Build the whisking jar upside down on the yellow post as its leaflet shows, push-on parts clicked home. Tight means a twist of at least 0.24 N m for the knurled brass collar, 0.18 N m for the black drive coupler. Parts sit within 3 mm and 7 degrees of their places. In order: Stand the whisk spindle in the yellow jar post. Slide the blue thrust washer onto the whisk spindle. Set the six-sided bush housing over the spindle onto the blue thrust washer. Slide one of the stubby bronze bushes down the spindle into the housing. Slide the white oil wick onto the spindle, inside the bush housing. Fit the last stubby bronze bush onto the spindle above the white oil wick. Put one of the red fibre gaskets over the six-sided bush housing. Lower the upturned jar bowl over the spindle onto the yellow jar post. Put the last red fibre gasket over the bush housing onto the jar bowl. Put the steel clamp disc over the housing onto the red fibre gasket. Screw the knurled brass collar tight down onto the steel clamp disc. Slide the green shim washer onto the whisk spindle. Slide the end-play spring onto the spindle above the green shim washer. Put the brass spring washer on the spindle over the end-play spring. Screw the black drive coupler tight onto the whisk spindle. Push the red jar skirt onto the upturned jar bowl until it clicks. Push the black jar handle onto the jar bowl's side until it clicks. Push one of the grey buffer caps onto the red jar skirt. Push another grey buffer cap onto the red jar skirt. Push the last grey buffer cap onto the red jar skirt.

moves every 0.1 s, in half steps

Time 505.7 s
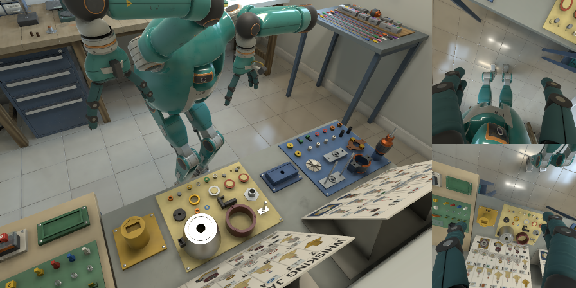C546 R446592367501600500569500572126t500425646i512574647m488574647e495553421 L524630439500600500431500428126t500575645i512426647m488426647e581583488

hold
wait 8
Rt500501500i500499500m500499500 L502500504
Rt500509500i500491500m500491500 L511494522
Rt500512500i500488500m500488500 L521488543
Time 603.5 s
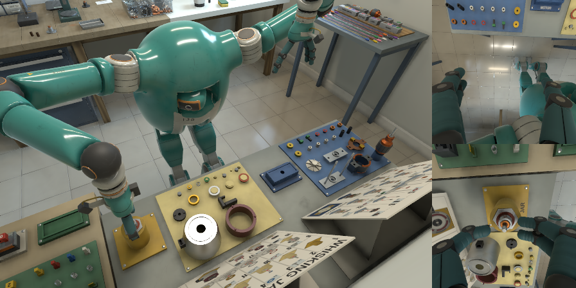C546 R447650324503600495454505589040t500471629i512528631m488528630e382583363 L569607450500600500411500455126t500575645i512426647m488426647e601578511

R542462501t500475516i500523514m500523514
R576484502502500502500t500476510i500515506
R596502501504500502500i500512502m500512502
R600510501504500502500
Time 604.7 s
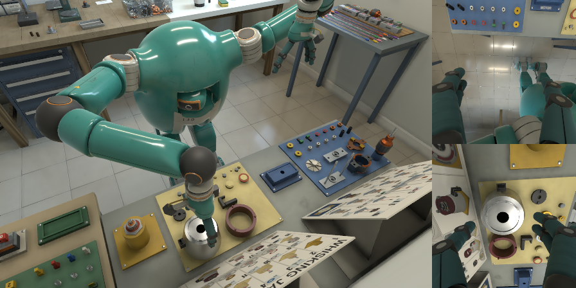C546 R492650324500600500454500589100t500441646i512558647m488557647e423585348 L569607450500600500411500455126t500575645i512426647m488426647e601578511

R500500500
hold
hold
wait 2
R500516496
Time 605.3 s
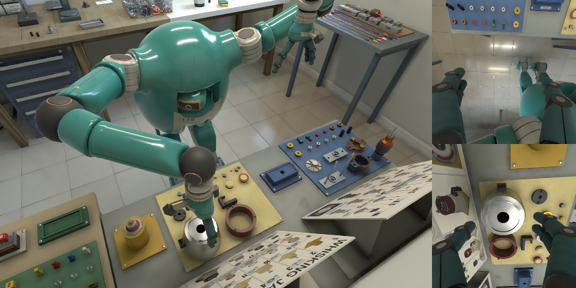C546 R492650324500600500454500589100t500441646i512558647m488557647e422585348 L569607450500600500411500455126t500575645i512426647m488426647e601578511

R500532494
R500538496
R500532498
R498520500
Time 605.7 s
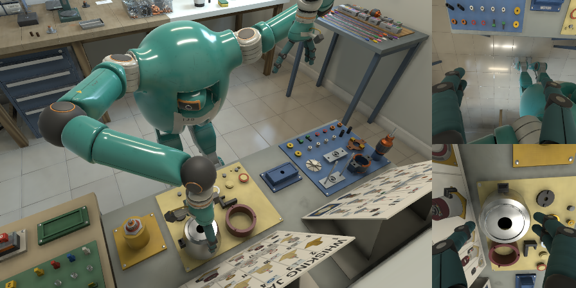C546 R492657323500600500454500589100t500441646i512558647m488557647e423588347 L569607450500600500411500455126t500575645i512426647m488426647e601578511

R500508500
hold
R500500500t500505500i500496500m500496500
Rt500506500m500495500
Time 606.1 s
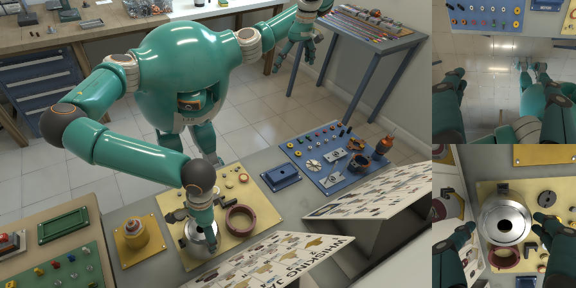C546 R492658323500600500454500589096t500443646i512556647m488556646e423588347 L569607450500600500411500455126t500575645i512426647m488426647e601578511

Ri500496500m500495500
Ri500495500m500495500
Rt500497500m500499500
Rt500498500i500499500m500499500
Rt500506501i500497501m500495501
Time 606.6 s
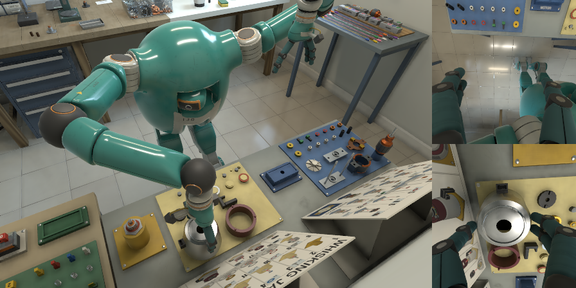C546 R492658323500600500454500589092t500443646i512553647m488553646e423588347 L569607450500600500411500455126t500575645i512426647m488426647e601578511

Rt500514501i500491501m500489501
Rt500518500i500487500m500486500
Ri500487500m500486500
Rt500518499i500486499m500485499
Rm500485500
Ri500486500
R500496500
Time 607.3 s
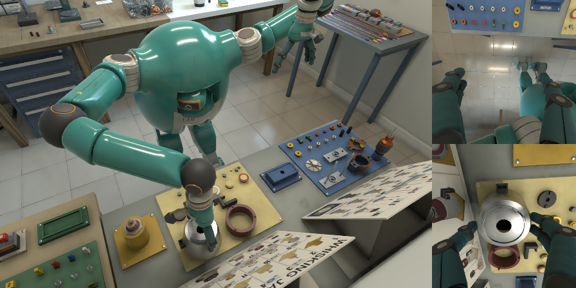C546 R492658323500600500454500589088t500446646i512551647m488551647e423588347 L569607450500600500411500455126t500575645i512426647m488426647e601578511

R498478500
R492454498
R470438499
R446434499e452466513
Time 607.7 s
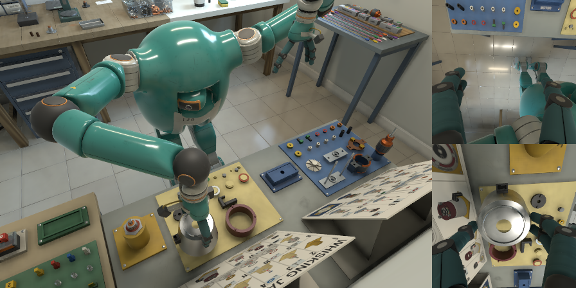C546 R488648323500600500454500589088t500446646i512551647m488551647e420585348 L569607450500600500411500455126t500575645i512426647m488426647e601578511

R432432500e442464518
R430434500
R432434498
R430436498
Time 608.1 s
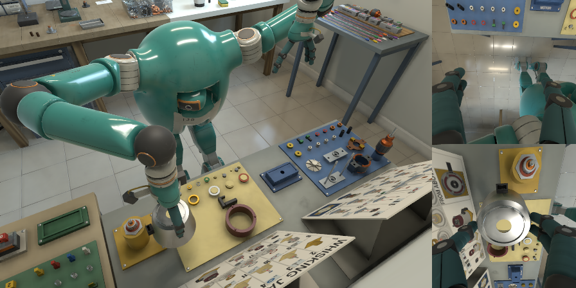C546 R473634323501600500454501589088t500446646i512551647m488551647e406579352 L569607450500600500411500455126t500575645i512426647m488426647e601578511

R426440500
R420450500
R414468498
R414490498502500502500
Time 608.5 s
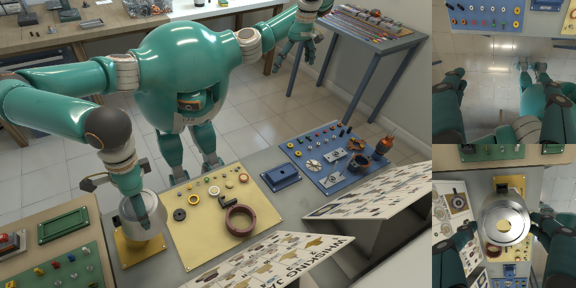C546 R455626323501600500454501589088t500446646i512551647m488551647e393577358 L569607450500600500411500455126t500575645i512426647m488426647e601578511

R434520500
R458548501
R480566501
R494572500e494510500
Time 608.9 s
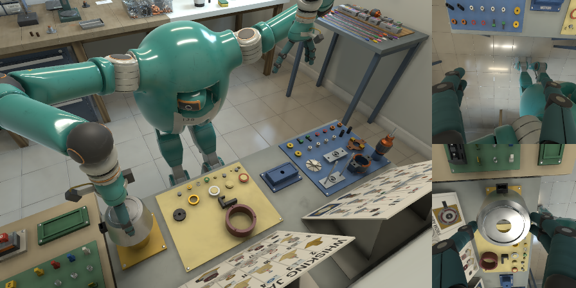C546 R447636323500600500454500589088t500446646i512551647m488551647e384580362 L569607450500600500411500455126t500575645i512426647m488426647e601578511

R502564500
R502552500
R500542500
R500532502
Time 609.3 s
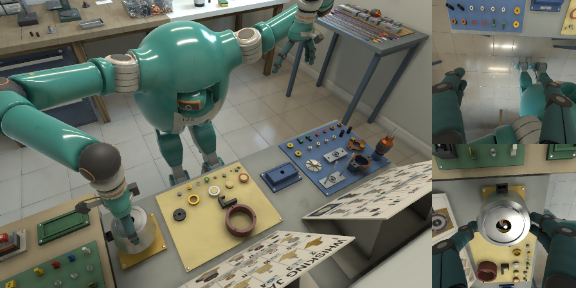C546 R447647323500600500454500589088t500446646i512551647m488551647e384582361 L569607450500600500411500455126t500575645i512426647m488426647e601578511

R500516500
hold
R500498500
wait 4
R500502502500496500500
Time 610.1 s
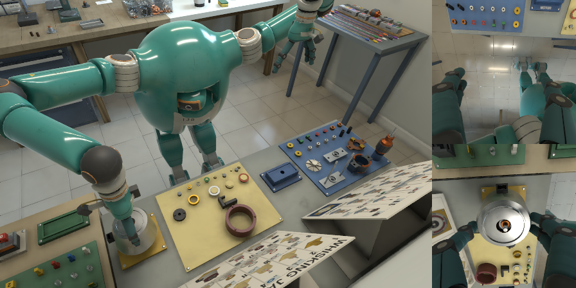C546 R447649323500600500454500589088t500446646i512551647m488551647e384583361 L569607450500600500411500455126t500575645i512426647m488426647e601578511

R500504504498494500500
R500506504498494500500
R498506504
R498506502500498500500
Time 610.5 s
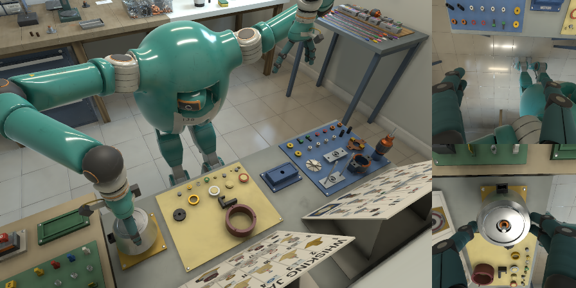C546 R447650324500600499451500587088t500446646i512551647m488551647e384583361 L569607450500600500411500455126t500575645i512426647m488426647e601578511

R500506500
hold
hold
R500500500
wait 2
